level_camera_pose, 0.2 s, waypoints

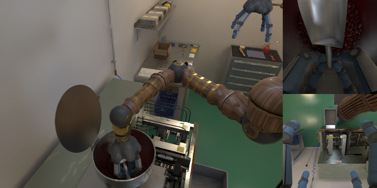R 583 378 1047, 0 100 0, -89 0 -45, 195, tips 0 -110 179, 109 0 179, 0 109 179, -109 0 179. L -62 780 471, 5 98 -19, 49 14 86, 21, tips 0 20 176, 18 -7 176, 5 -20 178, -19 4 177. Camera 979, 0 61 79, 100 0 0
R646595512500600500411500455195t500500500i500500500m500500500r500500500 L484695368505598481549514586021t500500500i500500500m500500500r500500500

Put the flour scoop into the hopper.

L484688370505598481549514586024t500502499i502501500m500499500r497499500
